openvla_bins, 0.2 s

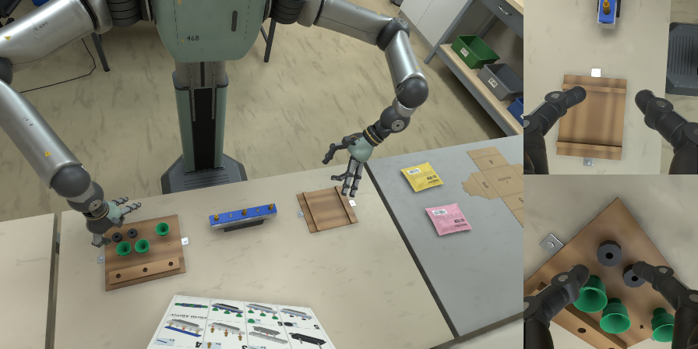R -451 173 889, -15 52 84, 34 -77 54, 40, tips 0 -29 145, 23 103 129, 0 28 146, -23 102 129. L 222 -20 931, -62 57 54, -29 -81 51, 46, tips 0 32 145, 23 -103 129, 0 -31 147, -23 -102 129. Base. Camera 972, 15 -52 -84

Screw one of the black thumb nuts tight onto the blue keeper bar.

124 139 144 128 128 128 74 128 131 128 128 128 128 128 126 128 128 128 128 128 128 128 128 128 128 93 128 128 128 128 128 128 128 128 128 128 128 128 128 128 128
